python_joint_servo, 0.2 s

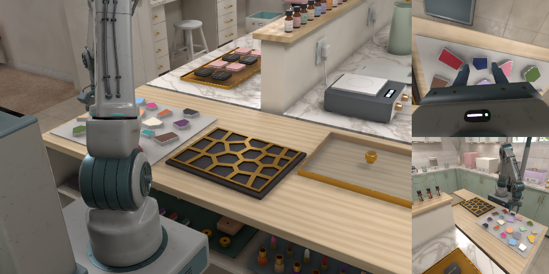R joints -27 23 27 117 -15 43 46, 341 328 52, 0 0 -100, -29 96 1, 52. Torso joints 479. Camera -381 -544 609, 71 53 -47, 57 -82 -5
arm.servo_j([-0.464, 0.398, 0.473, 2.050, -0.254, 0.749, 0.795])
arm.gripper.move(0.052)
torso.move(0.479)

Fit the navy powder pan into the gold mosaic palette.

arm.servo_j([-0.472, 0.420, 0.461, 2.060, -0.269, 0.719, 0.805])
